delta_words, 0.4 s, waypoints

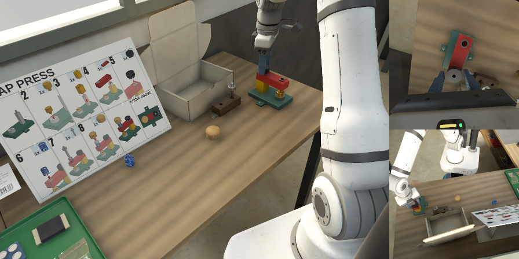R 199 483 864, 0 100 0, -43 0 -90, 47. Camera 593, -5 65 76, 100 7 0

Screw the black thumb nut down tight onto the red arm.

R down 1 ccw 40
